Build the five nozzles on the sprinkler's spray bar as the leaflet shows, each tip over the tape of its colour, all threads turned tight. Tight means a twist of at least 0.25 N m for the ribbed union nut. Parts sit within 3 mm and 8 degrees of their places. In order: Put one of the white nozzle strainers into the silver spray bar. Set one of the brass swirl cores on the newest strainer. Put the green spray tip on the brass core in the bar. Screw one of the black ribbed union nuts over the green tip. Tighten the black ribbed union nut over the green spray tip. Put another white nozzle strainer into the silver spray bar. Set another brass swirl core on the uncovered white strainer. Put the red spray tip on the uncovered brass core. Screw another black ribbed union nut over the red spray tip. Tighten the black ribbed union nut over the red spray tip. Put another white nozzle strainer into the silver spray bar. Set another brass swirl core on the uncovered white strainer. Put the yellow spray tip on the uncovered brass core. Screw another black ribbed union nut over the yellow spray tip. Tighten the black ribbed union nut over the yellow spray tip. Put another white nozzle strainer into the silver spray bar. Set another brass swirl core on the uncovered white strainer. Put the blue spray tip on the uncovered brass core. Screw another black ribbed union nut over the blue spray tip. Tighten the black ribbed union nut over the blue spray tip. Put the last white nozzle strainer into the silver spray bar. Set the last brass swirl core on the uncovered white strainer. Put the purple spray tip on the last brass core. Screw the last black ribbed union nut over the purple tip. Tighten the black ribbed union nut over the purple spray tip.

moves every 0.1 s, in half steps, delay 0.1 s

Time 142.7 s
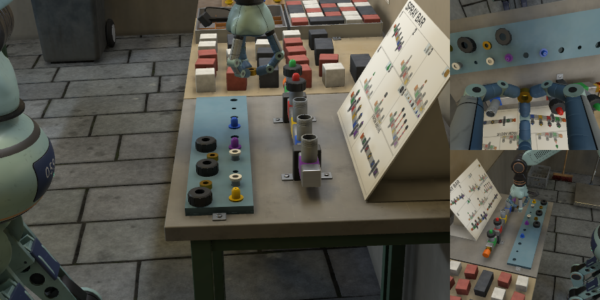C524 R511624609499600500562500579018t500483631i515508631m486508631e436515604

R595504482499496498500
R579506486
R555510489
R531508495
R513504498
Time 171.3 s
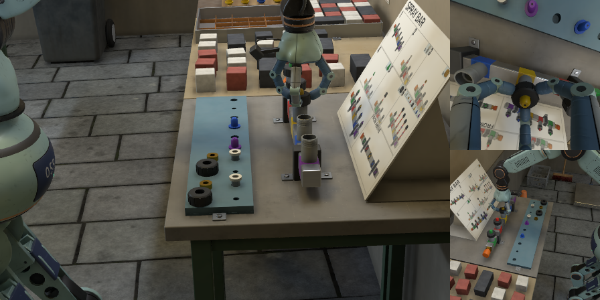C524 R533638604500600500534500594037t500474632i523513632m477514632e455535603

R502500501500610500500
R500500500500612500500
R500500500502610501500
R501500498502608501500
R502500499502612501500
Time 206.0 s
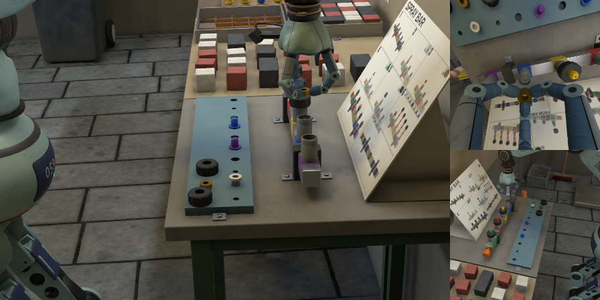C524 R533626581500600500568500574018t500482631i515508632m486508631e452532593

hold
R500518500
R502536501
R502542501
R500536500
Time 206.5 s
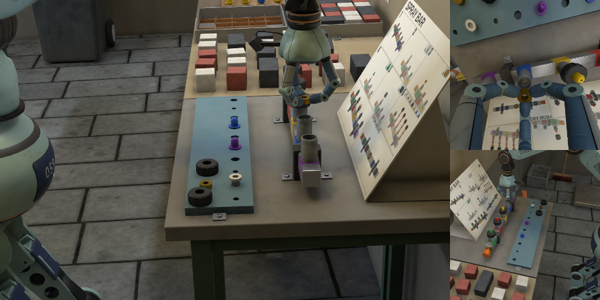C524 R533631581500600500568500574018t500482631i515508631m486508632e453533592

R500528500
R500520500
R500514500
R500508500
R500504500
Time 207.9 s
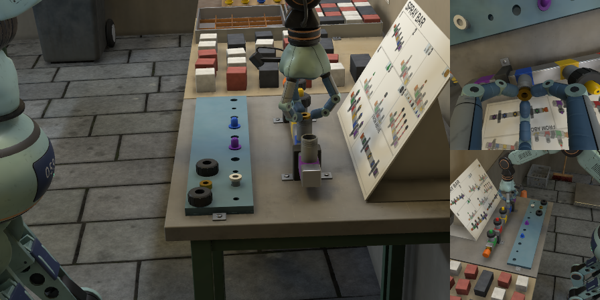C524 R533638581500600500568500574024t500479632i517509632m483510632e455536592

Rm498501500
R500496500t500500501i501501501
R500482500t500499501i501501501m498501501
R496464505
R480456525500498500500
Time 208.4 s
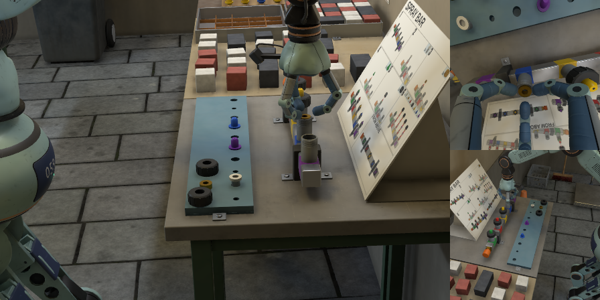C524 R533635581500600500568500574029t500477632i519511632m481511632e455535592

R460460551
R447472568502494501500
R442486577501490502500
R441496580499490502500
R441504579500490500500
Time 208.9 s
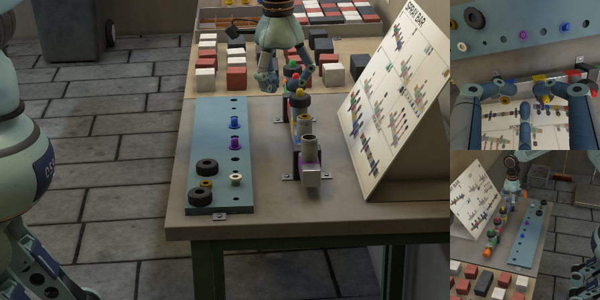C524 R521627597500600500563500577029t500477632i519511632m480511633e445524599

R439510578502488501500
R439518578501488502500
R445532573499488502500
R450546569500488500500
R461560553502490501500
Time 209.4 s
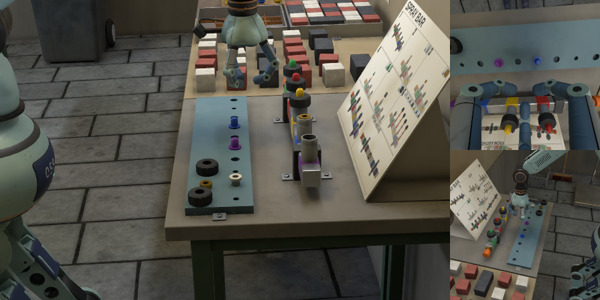C524 R505633618500600499554501584029t500477632i519511632m480511633e437517607

R472568538502494501500
R484560520
R493542508500498500500
R498524501
R500508500
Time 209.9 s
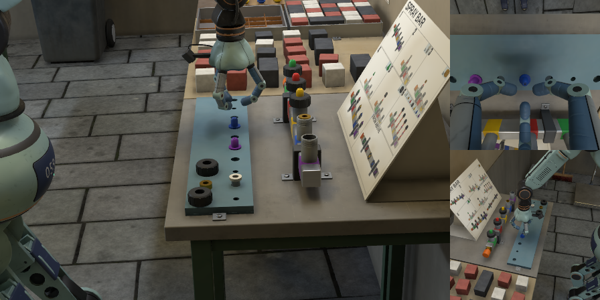C524 R499647625500600500551500586029t500477632i519511632m480511633e441521612

hold
hold
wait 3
R500514500t500502499i498499499m502499499
R500530500t500504498i495498497m505497497
R500534500t500502499i498499499m502499499
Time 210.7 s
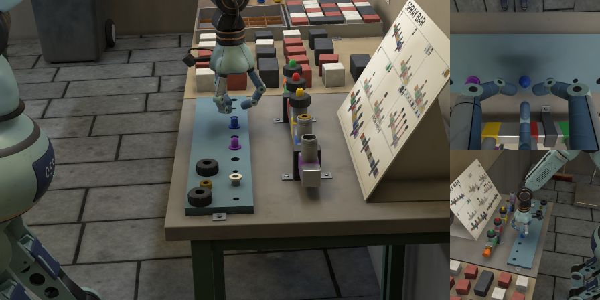C524 R499650625500600500551500586028t500478632i519510632m481511632e442522612

R500530500t500503499i497498498m504498498
R500526500t500498502i502501502m498501502
R500520500t500501500i499499500m501499500
R500512500t500499501i502501502m498501502
R500508500
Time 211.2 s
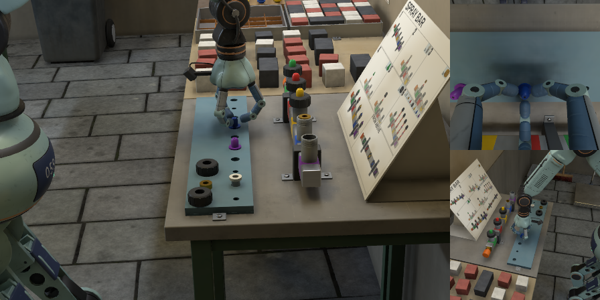C524 R499657626500600500551500586023t500480632i517509631m483510632e446526613

Ri501501501
R500502500
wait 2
Rt500505500i496498500m504498500
hold
Rt500505500i496498500m505497500
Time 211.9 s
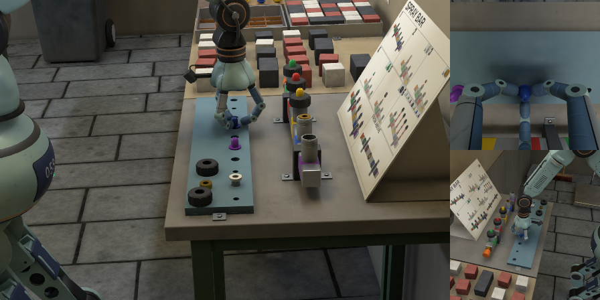C524 R499658626500600500551500586023t500481632i517510632m483510633e447526613

Rt500504500i496497500m505497500
Rt500503500i496497500m505497500
Rt500499500i498499500m501500499
Rt500501499i497499498m503498497
Rt500504497i494497495m506497495
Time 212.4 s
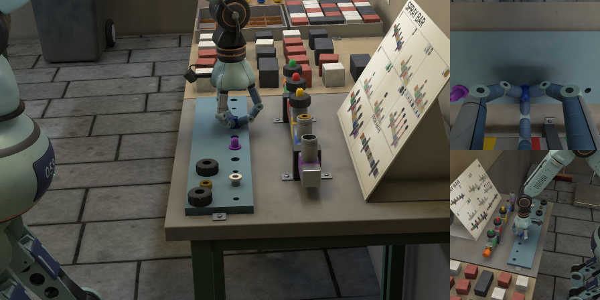C524 R499658626500600500551500586013t500486633i513507633m488507634e447526613

R500496500t500506496i492496494m508495494
R500478500i493496495
R500456500
R501430496
R505410491t500504498
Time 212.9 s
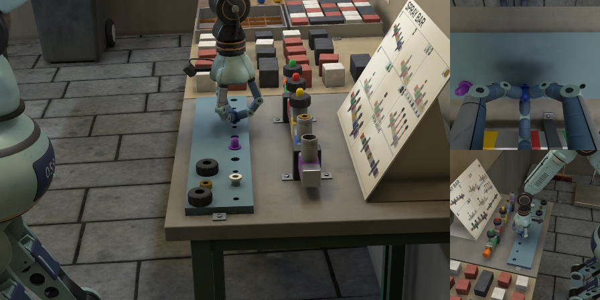C524 R499653626500600500551500586011t500487631i512506632m488506632e444524613

R515404477500498500500
R527408464500496500500
R541420447499496502500
R552440432499496502500
R561460422500496500500
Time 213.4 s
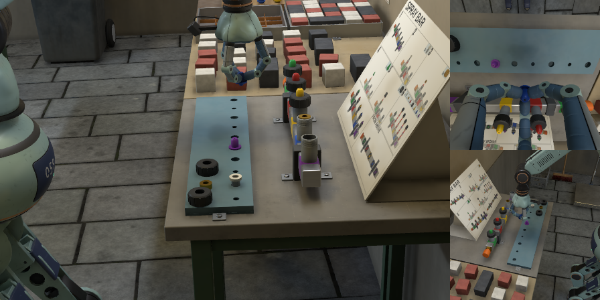C524 R505629618500600500549500587011t500486632i512506632m488506632e435515607

R564478419500496500500
R565490415500494500500
R565498415
R564504417498496499500
R559506421
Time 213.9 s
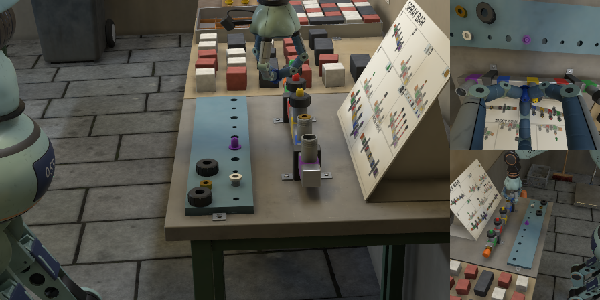C524 R522622595499600501545500589011t500486632i512506632m488506632e444522599

R545508440
R531510459
R516506482
hold
hold
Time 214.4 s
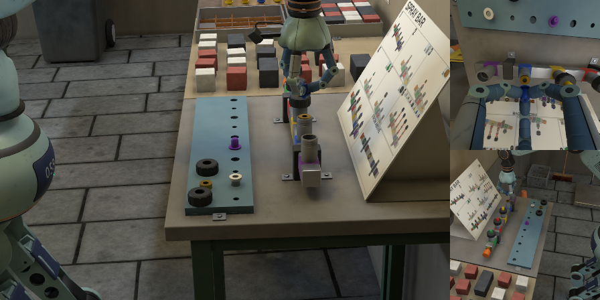C524 R533624581499600500544500590011t500486632i512506632m488506632e452532592

hold
hold
hold
hold
R500516500
R500534500
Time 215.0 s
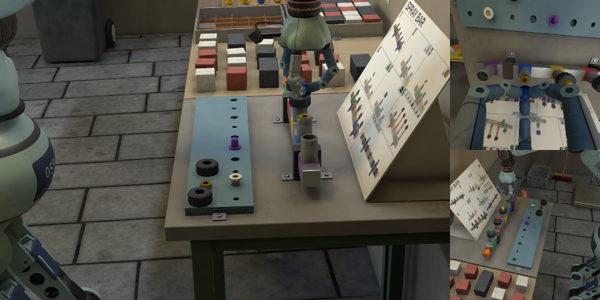C524 R533625581500600500544500590011t500486632i512506632m488506632e452532593

R501540498m507496496
R500536500501500498500
R500528500
R500520500
R500512500
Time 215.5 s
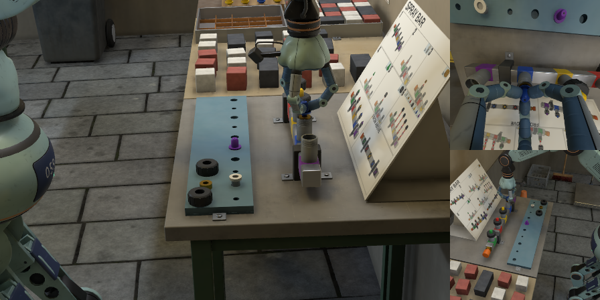C524 R533634581500600500544500590011t500486632i512506632m488506632e454534592

R500508500
R500504500
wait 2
Rt500502499i497498498m503498498
Rt500500501i499500500m501500500
Rt500498500i502501500m498501500
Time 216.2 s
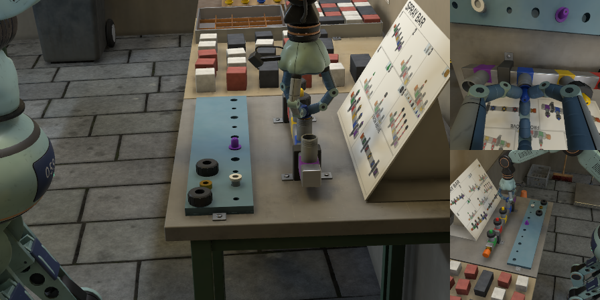C524 R533635581500600500544500590011t500486632i512506632m488506632e455535592

Rt500496500i503502500m497502500
Rt500489500i509505500m490506500
Rt500483501i515509500m485509500
Rt500487501i512507500m488507500
hold
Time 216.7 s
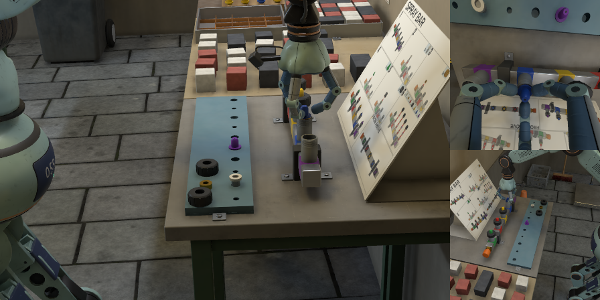C524 R533635581500600500544500590032t500475633i520511632m479512633e455535592

hold
hold
R500490500t500500499
R500470500
R480456496
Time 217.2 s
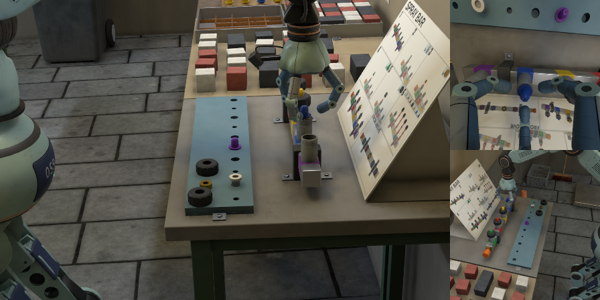C524 R533635581500600500544500590048t500468633i527516632m472516633e454535592

R445454488500498500500
R416466481
R400482479499496502500
R396498479499494502500
R398510478
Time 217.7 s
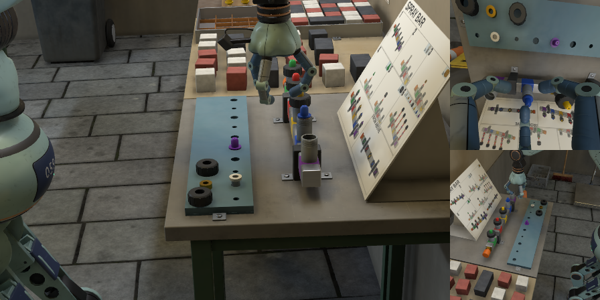C524 R516625578501600500542500591048t500468632i527516632m472516633e441520592

R400524479499496502500
R404542480499494502500
R420560482499494502500
R441578487499496502500
R465576492
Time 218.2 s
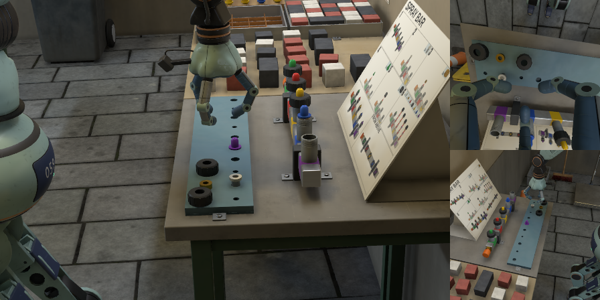C524 R490634572501600500538500593048t500468632i527516632m472516633e429512591

R485562495
R494538498500498500500
R498514499
R499502502500500500500
hold
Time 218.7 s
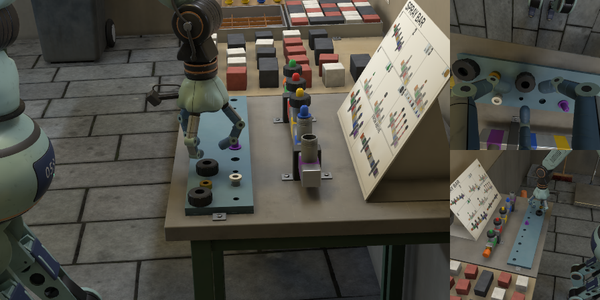C524 R485648571500600500536500593048t500468632i527516632m472516633e435516588

hold
hold
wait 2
R501516498
R501530498
R500534500
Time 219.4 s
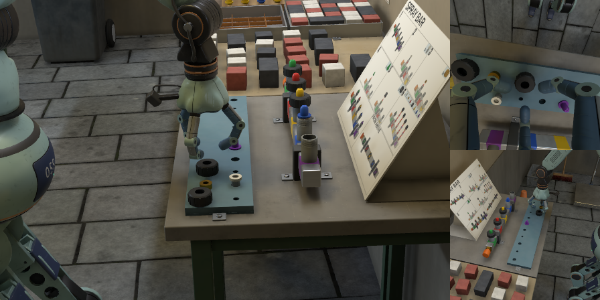C524 R485649571500600500536500593048t500468632i527516632m472516633e436516588

R500530500
R500524500
R500520500
R500514500
R500508500
